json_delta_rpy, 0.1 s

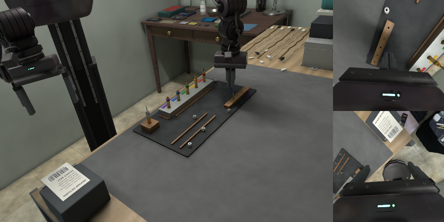R 460 -52 221, 16 7 -99, -16 -98 -10, 110. L 351 541 63, 0 0 -100, -64 -77 0, 2. Base. Camera 1133 91 539, -82 20 -54, 31 94 -13

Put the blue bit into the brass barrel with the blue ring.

{"left": {"position": {"x": -3.6, "y": -20.6, "z": 8.3}, "rotation": {"roll": 0.0, "pitch": 0.0, "yaw": -0.4}, "grip": 0.00}}
